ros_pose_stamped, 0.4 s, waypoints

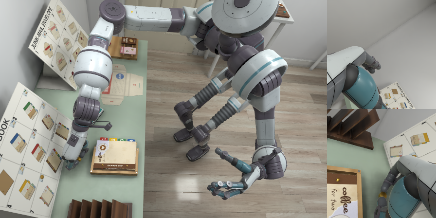R 907 68 809, 0 0 -100, 87 49 0, 4, tips 24 40 133, 27 74 136, 9 55 82. L 516 418 1033, 65 -76 8, -75 -65 -13, 119, tips 21 13 152, 30 -130 154, 6 -130 154. Base. Camera 928 509 1773, -41 -42 -81, -84 52 15
right_pose: {position: {x: 0.9070, y: 0.0684, z: 0.8091}, orientation: {x: 0.503, y: 0.864, z: -0.001, w: 0.001}}
right_gripper: {position: 0.0044}
right_thumb: {thumb_x: 0.0244, thumb_y: 0.0396, thumb_z: 0.1333}
right_index: {index_x: 0.0266, index_y: 0.0739, index_z: 0.1357}
right_middle: {middle_x: 0.0088, middle_y: 0.0550, middle_z: 0.0817}
left_pose: {position: {x: 0.5157, y: 0.4184, z: 1.0326}, orientation: {x: 0.596, y: -0.326, z: 0.686, w: 0.262}}
left_gripper: {position: 0.1190}
left_thumb: {thumb_x: 0.0214, thumb_y: 0.0135, thumb_z: 0.1519}
left_index: {index_x: 0.0299, index_y: -0.1296, index_z: 0.1536}
left_middle: {middle_x: 0.0058, middle_y: -0.1301, middle_z: 0.1545}
base: {forward: 0.0000, left: 0.0000, turn_left: 0.000}

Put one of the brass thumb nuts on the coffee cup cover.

right_pose: {position: {x: 0.8776, y: 0.0901, z: 0.8450}, orientation: {x: 0.566, y: 0.825, z: 0.000, w: 0.001}}
right_gripper: {position: 0.0012}
right_thumb: {thumb_x: 0.0245, thumb_y: 0.0417, thumb_z: 0.1323}
right_index: {index_x: 0.0268, index_y: 0.0715, index_z: 0.1349}
right_middle: {middle_x: 0.0088, middle_y: 0.0550, middle_z: 0.0847}
left_pose: {position: {x: 0.5154, y: 0.4184, z: 1.0328}, orientation: {x: 0.596, y: -0.326, z: 0.686, w: 0.262}}
